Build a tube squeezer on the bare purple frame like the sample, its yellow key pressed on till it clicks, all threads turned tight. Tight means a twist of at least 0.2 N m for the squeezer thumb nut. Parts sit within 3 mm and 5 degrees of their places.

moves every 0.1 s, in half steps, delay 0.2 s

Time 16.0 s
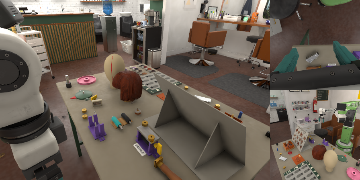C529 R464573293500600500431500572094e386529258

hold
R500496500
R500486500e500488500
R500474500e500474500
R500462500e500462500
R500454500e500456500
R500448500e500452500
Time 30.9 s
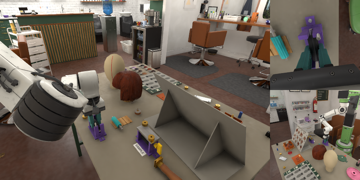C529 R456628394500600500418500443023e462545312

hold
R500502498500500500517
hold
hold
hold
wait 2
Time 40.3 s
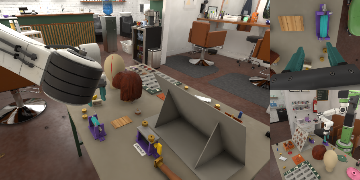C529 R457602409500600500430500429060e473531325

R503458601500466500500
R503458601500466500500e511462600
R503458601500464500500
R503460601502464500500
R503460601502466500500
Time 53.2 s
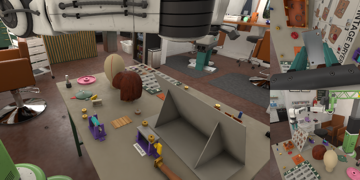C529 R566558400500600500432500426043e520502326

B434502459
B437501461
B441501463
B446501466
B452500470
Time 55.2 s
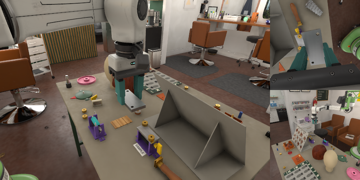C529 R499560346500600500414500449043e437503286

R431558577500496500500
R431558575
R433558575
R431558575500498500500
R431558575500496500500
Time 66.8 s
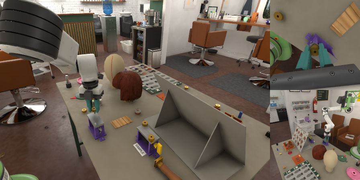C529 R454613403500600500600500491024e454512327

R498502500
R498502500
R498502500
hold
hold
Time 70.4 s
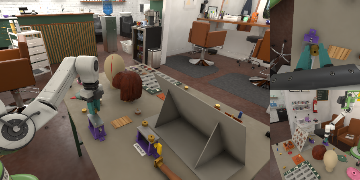C529 R454614403500600499562500579024e419576327

hold
hold
R498500500500500500510
R498500500500500500509
hold
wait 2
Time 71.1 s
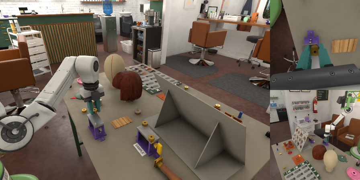C529 R454614403500600500577500563023e416580331

hold
R500498498500492500500
R500498500500450500500e522480480
R500500500500406500500
R500500500500384500500e548452463
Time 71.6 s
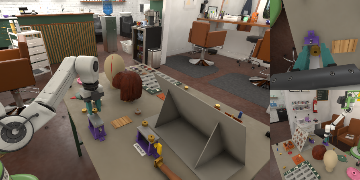C529 R454615403500600500576500565032e416580330

R500500500500378500500
R500500498500378500500e550444469
R500500500500380502500
R500500500500380502500
R500500502500378502500e544440485
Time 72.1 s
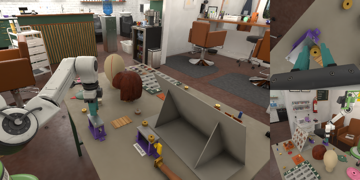C529 R454615403501600500497500600032e427568322

R500498500500378500500
R500498500500380500500
R498500500500380500500e535440496
R500500500500378500500
R500498500500378502500
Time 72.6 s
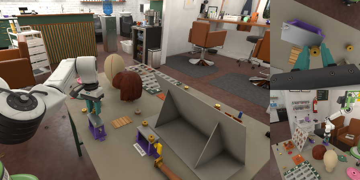C529 R454615403500600500405500530032e438553318

R500498500500380502500
R500498500500380500500e527444509
R500500500500378500500
R500498500500378500500
R500498500500380500500e519448514
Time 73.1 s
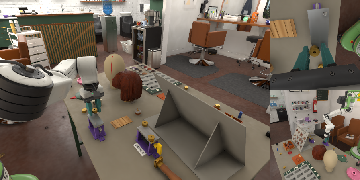C529 R454615403500600500431500427032e446537319

R500498500500380500500
R500500500500378500500
R500500500500378500500
R500498500500378500500e514452522
R500498500500380500500
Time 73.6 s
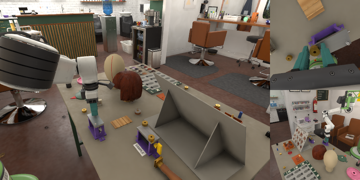C529 R454615403500600500525500403032e451524323

R498498500498388500500
R498498500498428500500
R500500500
R500500498500496502500
hold
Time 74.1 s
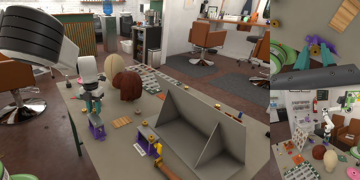C529 R454615403501600499597499477032e454514328

hold
R500500500500500500468
hold
hold
hold
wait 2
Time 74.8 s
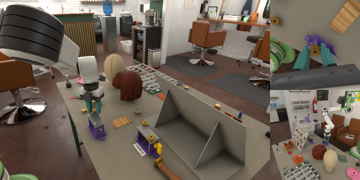C529 R454615403500600499598500479031e454514328

hold
hold
R500498500500510500500
R500498500500550498500e497514492
R500498502502594498500
R500498502502616500500e490540479
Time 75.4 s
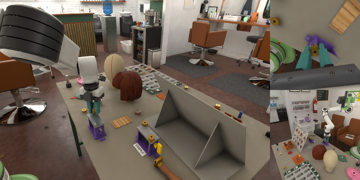C529 R454615402500600499597500477024e454514328

R500498500500622500500
R500498500500622500500
R500498500500622500500e486544482
R500498500500622500500
R500498500500620498500
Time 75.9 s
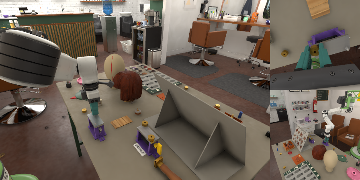C529 R454615403500600500543500410024e451525323

R500498500500620500500e481548488
R500498500500622500500
R500498498500622498500
R500498498500622500500e475552491
R500498498500622500500
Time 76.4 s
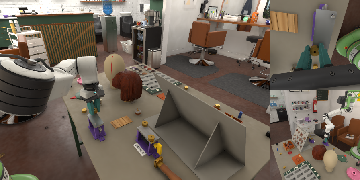C529 R454615403500600500429500429024e446538319

R500498498500622498500
R498498498500620498500e468554500
R498498498500620500500
R498498498500622500500e463556508
R498498498500622500500
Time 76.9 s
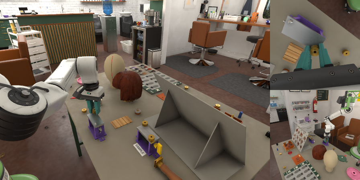C529 R454615403500600500403500523024e438553318

R498498500500620500500e458556515
R498498500500620500500
R498498500500622500500e455554523
R498498500500622498500
R498498500500620498500e450548533
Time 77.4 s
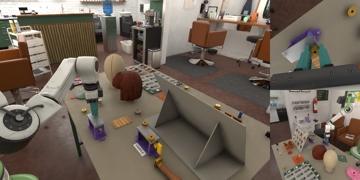C529 R454615403500600500489500599023e427568322

R498498500500612500500
R498498500500572500500
hold
R498498500500504500500
hold
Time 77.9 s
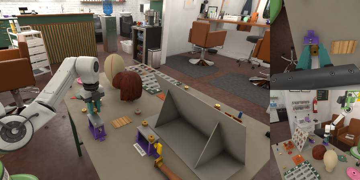C529 R454615403500600500576500565023e416579330

R498498500500498500510
R498498500500498500509
hold
hold
hold
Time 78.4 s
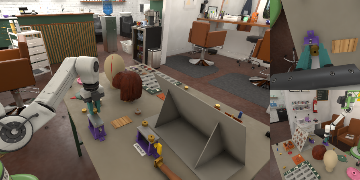C529 R454615403500600500578500563023e415580330

hold
R500498502500490500500e509494493
R500498502500450500500e526480481
R500498500500406500500
R500500500500382500500e548452465
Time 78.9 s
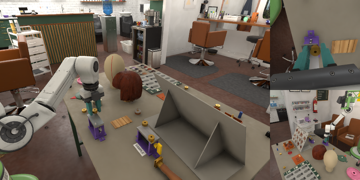C529 R454615403500600500573500568032e416579330

R498500500500378500500
R500498500500380500500e549444471
R500498500500380502500
R500498500500378502500e546440481
R498500500500378502500
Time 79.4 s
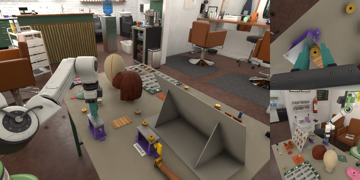C529 R454615403501600500475500597032e428567322

R498500500500380500500e539440490
R500498500500380500500
R500498500500378500500
R500500500500378500500e534442502
R500498500500380500500
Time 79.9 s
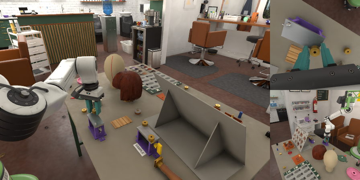C529 R454615403500600500402501519032e439551318

R500498500500380502500
R500498500498378502500
R500500500500378500500e523446513
R500500500500380500500
R500498500500380500500
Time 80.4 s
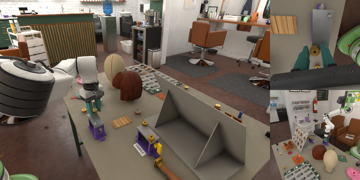C529 R454615403500600499440499420032e447537319

R500498500500378500500e518448516
R500498500500378500500
R500498500500380500500
R500498500500380502500
R500498500500378502500e511452525
